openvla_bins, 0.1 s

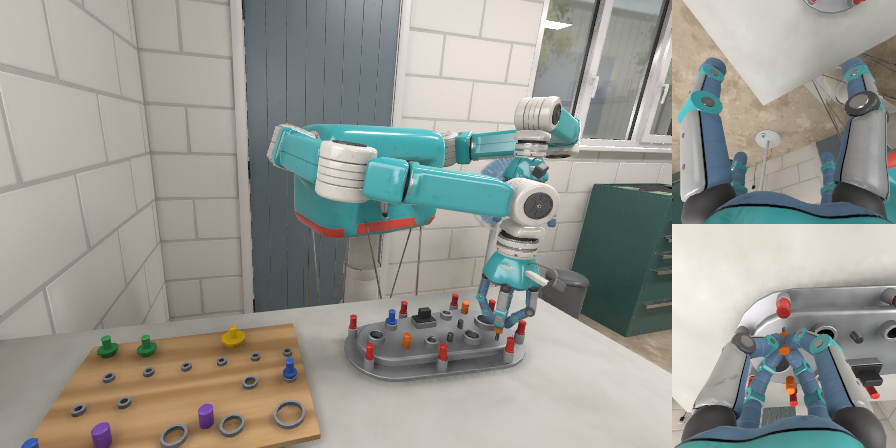R 291 169 566, -4 96 28, -81 -19 55, 6, tips 0 -9 122, 10 0 123, 0 11 122, -10 0 123. L 411 -23 726, -4 96 27, -86 11 -49, 126, tips 0 73 123, 73 0 123, 0 -73 123, -73 0 123. Base. Camera 1253, 4 -96 -27

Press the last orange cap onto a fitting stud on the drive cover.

128 130 128 128 128 128 0 128 128 128 128 128 128 128 128 128 128 128 128 128 128 128 128 128 128 255 128 128 128 128 128 128 128 128 128 128 128 128 128 128 128
